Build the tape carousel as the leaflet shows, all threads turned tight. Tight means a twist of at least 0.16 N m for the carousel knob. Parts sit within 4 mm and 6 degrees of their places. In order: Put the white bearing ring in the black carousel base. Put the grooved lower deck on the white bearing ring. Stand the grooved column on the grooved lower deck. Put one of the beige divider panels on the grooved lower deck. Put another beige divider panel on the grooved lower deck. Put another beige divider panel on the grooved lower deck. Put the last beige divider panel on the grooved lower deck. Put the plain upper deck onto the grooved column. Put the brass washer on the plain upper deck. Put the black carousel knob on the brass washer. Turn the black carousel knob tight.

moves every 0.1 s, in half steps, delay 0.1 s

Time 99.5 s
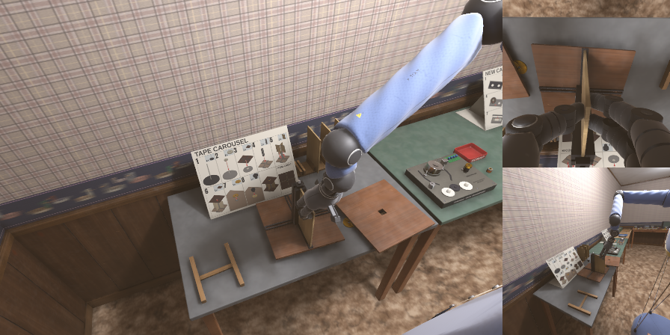C543 R532697404484592535405494470000t500489675i515510677m485511677e625560423

R506500501500492500500
hold
hold
hold
Rt500514493i500488495m500489495
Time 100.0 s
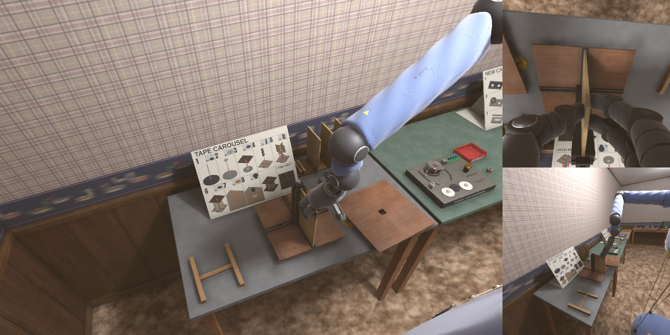C543 R534697405481592534407494464000t500488675i515510677m485511677e629560423

Rt500501500i500499500m500499500
Rt500499500i500501500m500501500
Rt500497500i500503500m500503500
Rt500497500i500503500m500503500
Rt500493500i500508500m500507500
hold
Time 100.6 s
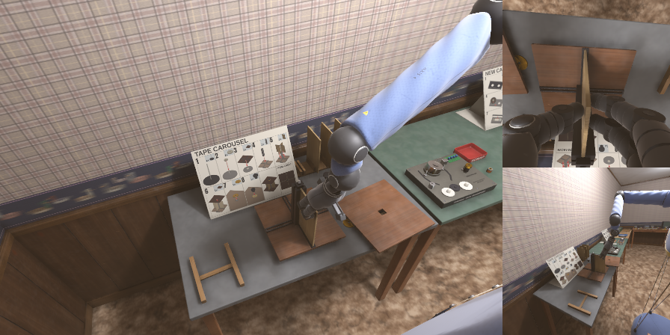C543 R534698405482592534407494464006t500485676i515513678m485514678e629560423

hold
Rt500497500
Rt500499501m500501500
R499492498t500496501i500503500m500503500
R499480498
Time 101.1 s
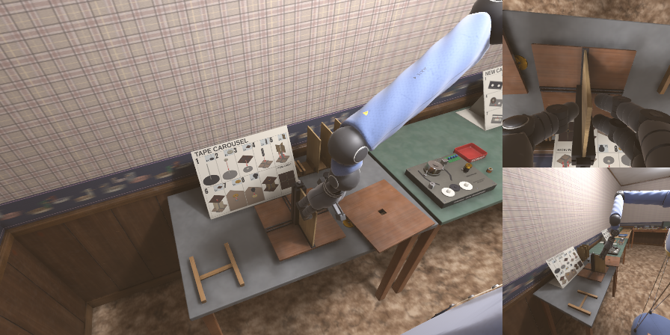C543 R534698405482592534407494464019t500478676i515520678m485520678e629560423

R498466497i500503500m500503500
R498456497
R498450497e512464493
R499448498e510458490
R498460497
